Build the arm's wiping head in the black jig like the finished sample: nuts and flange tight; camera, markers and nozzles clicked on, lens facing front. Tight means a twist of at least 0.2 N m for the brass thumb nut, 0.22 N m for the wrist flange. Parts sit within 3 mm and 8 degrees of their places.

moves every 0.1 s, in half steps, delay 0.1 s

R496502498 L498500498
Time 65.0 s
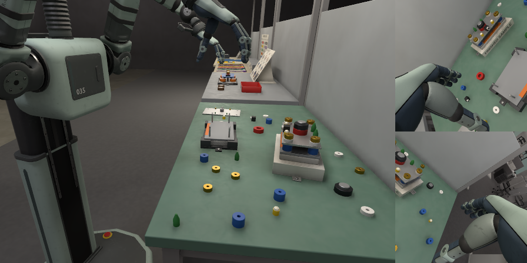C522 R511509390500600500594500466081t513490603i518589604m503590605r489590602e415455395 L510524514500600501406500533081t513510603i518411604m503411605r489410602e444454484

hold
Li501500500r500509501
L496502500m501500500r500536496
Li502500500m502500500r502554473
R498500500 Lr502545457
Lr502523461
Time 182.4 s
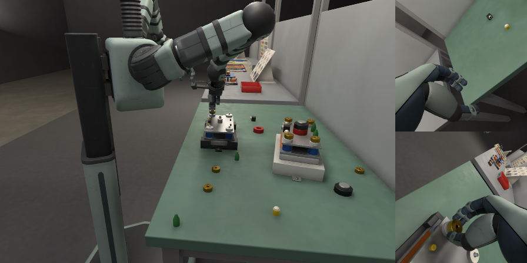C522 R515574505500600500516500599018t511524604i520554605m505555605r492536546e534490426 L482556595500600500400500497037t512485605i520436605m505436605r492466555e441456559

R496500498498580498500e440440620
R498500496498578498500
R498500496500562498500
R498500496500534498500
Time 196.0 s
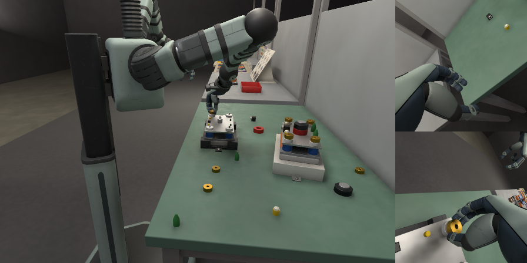C522 R515575505500600500470500595018t511523604i520554605m505554605r492534549e536495422 L482556595500600500400500497037t512485605i520436605m505436605r492466555e441456559

R494502498500590500500t506516496i498491498r500501499
R494500498500584500500t506517495i498490497m500493497
R494502498498582500500
R496502498498580498500t504515495i498491497m500493497
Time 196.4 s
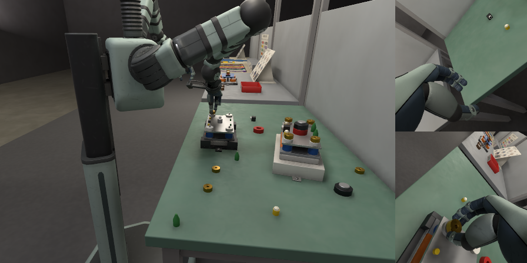C522 R515574505500600500537500593018t512524604i520555606m505555605r492536547e533487433 L482556595500600500400500497037t512485605i520436605m505436605r492466555e441456559

R496502496498582498500t504514496m500494498e417452628
R496502496500588498500
R496502498500596498500t503510497i499493498m500495498
R498502498498604498500t501503499i500497499m500498499e424502594
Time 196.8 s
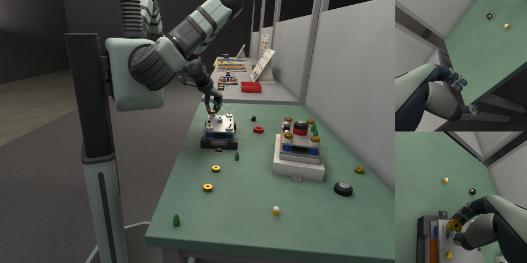C522 R515574505500600500583500556019t513524604i520555606m505555605r492536547e517477458 L482556595500600500400500497037t512485605i520436605m505436605r492466555e441456559

R498502498498602498500t500499500i501500500m500500499e461530571
R498502498500568498500i500501500m500501500
R498502496500522500500t500499500
R498502494500460500500t500499500i499501500m500501500e501476480
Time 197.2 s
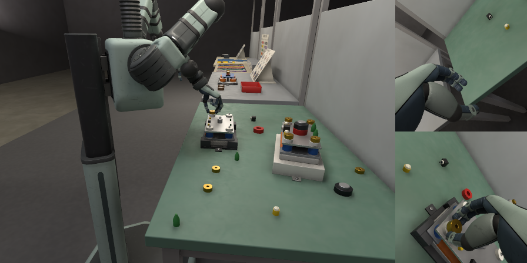C522 R514574506500600500600500495021t512522604i521556606m505557605r492536547e508480473 L482556595500600500400500497037t512485605i520436605m505436605r492466555e441456558

R498502494500414500500t500497500i499503500m500502500
R498502494500400500500t500495500i500507500m500506500r500499502
R498502496500402500500i500507499r500499504
R500502498500408500500r500498506
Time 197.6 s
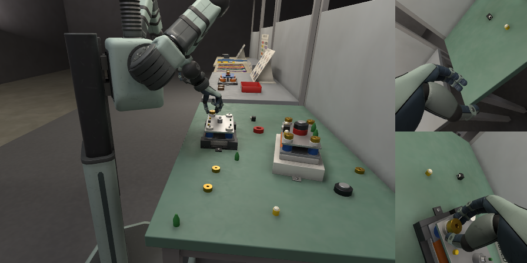C522 R514574505500600500591500541027t512520604i520560606m505559605r492535547e513476464 L482556595500600500400500497037t512485605i520436605m505436605r492466555e441456559

R500500498502414500500i500501500m500501500r500499505
R500500498502418500500i500499500r500499504e581558366
R498502498500418500500
R498502498500416500500r500500502
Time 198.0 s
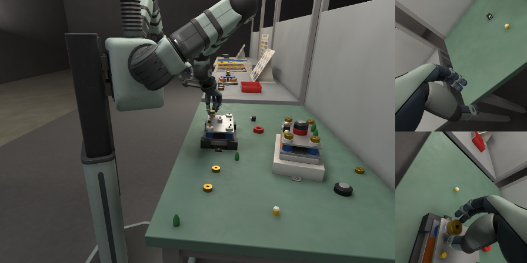C522 R514574505501600500550500587034t512517604i520563605m505563605r492534554e529483439 L482556595500600500400500497037t512485605i520436605m505436605r492466555e441456559

R500502498500412500500i500499500
R500502500500402500500
R500502500500392500500e511530479
R500502498502388500500
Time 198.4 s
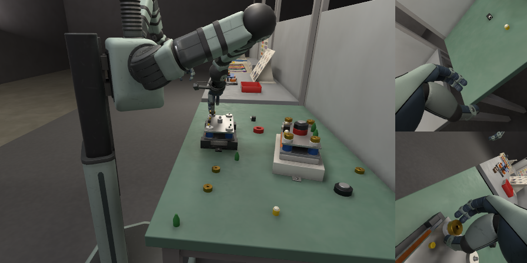C522 R514575505500600500489500599033t512517604i520562605m505563605r492534555e536493423 L482556595500600500400500497037t512485605i520436605m505436605r492466555e441456559

R500502498502386502500
R500502498500386500500
R500500500500386500500t500501500i500499500m500498500
R498500498500386500500t500504500i500496500m500495500
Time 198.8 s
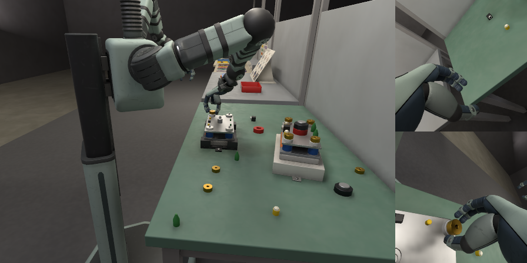C522 R515575505500600501420500561033t512517604i520562605m505563605r492534556e536494431 L482556595500600500400500497037t512485605i520436605m505436605r492466555e441456559

R498500498500398500500i500496500
R498500498500438500500t500504500i500496500m500495500
Rt500504500i500496500m500495500
R500502494500496500500i500496500
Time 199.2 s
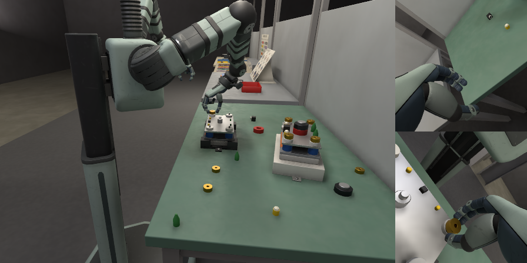C522 R515574506500600500400500498025t512520604i520558605m505558605r492534556e528488451 L482556596500600500400500497037t512485605i520436605m505436605r492466555e441456558

Rt500499500i500498500m500499500
Rt501508498i499497499m500497499r500500499
R498502498500512500500t502517495i499493498m500493497r500500497
R498504496500550500500t503523492i498489496m500490495e534522441
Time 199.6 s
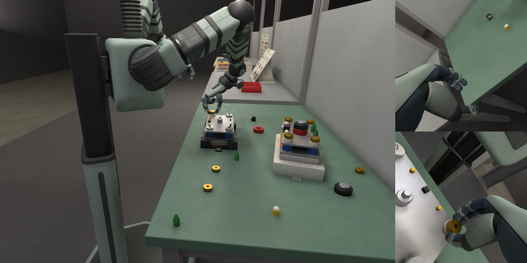C522 R515574505499600501400500496021t512522604i520556605m505555605r492534555e528487452 L482556595500600500400500497037t512485605i520436605m505436605r492466555e441456558

R498502496500590500500t502521493
R498502494500610500500t502522492i498489497m500490496r500500498
R496502496500614500500r500500498
R496502498500614500500i499489497r500500498e514524411
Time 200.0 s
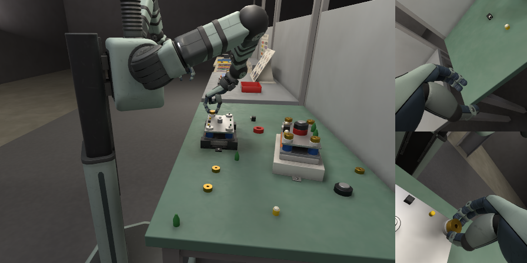C522 R515575505500600500412500547018t511524604i520555605m505554604r492534552e535493435 L482556595500600500400500497037t512485605i520436605m505436605r492466555e441456559

R496502498500614500500t505521493r500500498
R496502498500614500500
R494502498500610500500i498491497r500500498
R494502496500600500500t505520493m499490496r500501498e488470535
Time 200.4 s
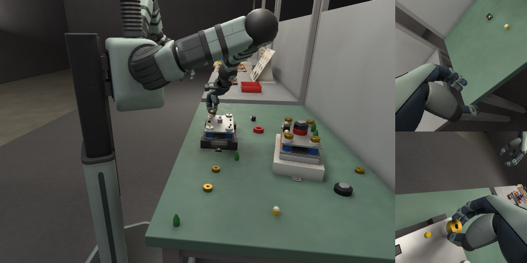C522 R515575505500600500474500597018t511524604i521554605m506554604r492534550e536495422 L482556595500600500400500497037t512485605i520436605m505436605r492466555e441456559

R494502496500590500500t505519494i498492498m499491497
R494502498500584500500t505518494
R496502498500580498500r500501499
R496502498498580498500t505517495m500491497
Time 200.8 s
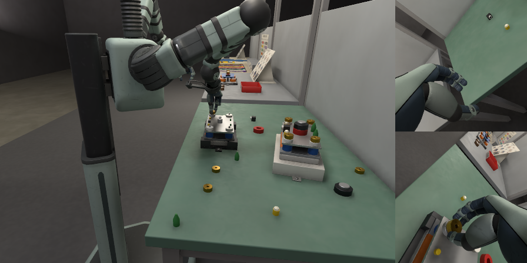C522 R515575505500600500540500592018t511524604i520555605m505555605r492535548e532487434 L482556595500600500400500497037t512485605i520436605m505436605r492466555e441456559

R496502498498584498500t504516495e415454632
R496502498498590498500r499501499
R498502498500596498500t502510497i499494498m500494498r500501500
R498502498500604498500t501502500i500499500m500499500r500500501e428504589
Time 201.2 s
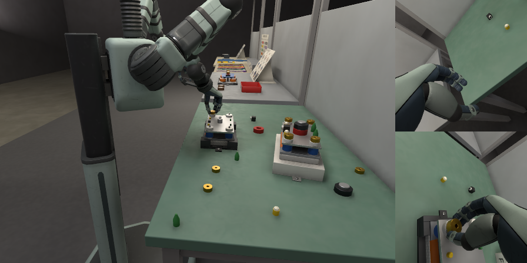C522 R515574505500600500585500553018t512524604i520555605m505555605r492536547e517477460 L482556595500600500400500497037t512485605i520436605m505436605r492466555e441456559

R498502498500598498500t500499500i500501500m500501500r501499501e467532567
R496502498498562500500r500499500
R498502496498510500500i500501500m500500499
R500502494500450500500t500499500i500501500m500500499e492466472
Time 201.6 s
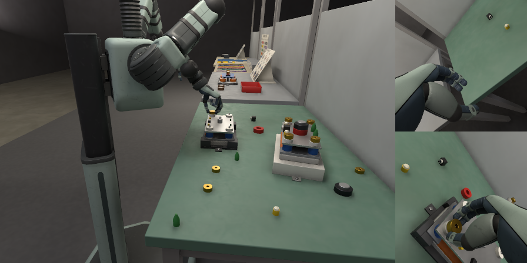C522 R514574506500600500600500494022t512523604i520557606m505557606r492535548e509481473 L482556595500600500400500497037t512485605i520436605m505436605r492466555e441456559

R500502494500410500500t500496500i500504500m500503500
R498500494500398500500t501493500i500505500m500506500r500499503
R498502496500402500500t501494500r500499505e571494403
R500502498502410500500t501497500m501503500r500499506
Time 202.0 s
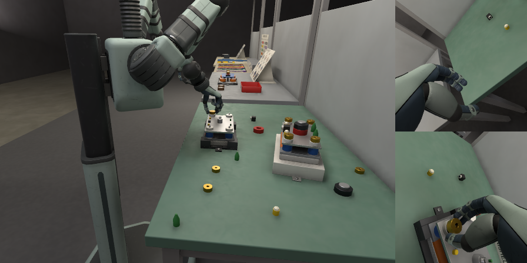C522 R514574505500600499590500544028t512519604i520560606m504560605r492535548e512476463 L481556595500600500400500497037t512485605i520436605m505436605r492466555e441456558

R500502500502416500500r500500505
R500502498500418500500
R498502496500418500500r500500502
R498500498502416500500
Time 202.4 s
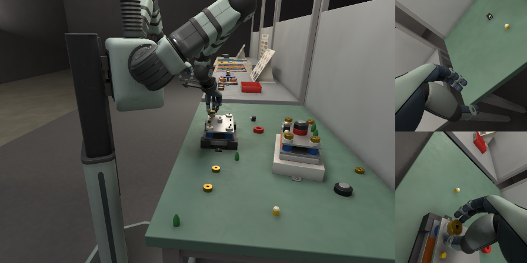C522 R514575505501600500548500588034t513516604i520562606m505562605r492534554e528481440 L482556595500600500400500497037t512485605i520436605m505436605r492466555e441456559

R500502498502412502500
R500502498500400500500
R500502500500390500500
R500502500500386500500e508514522
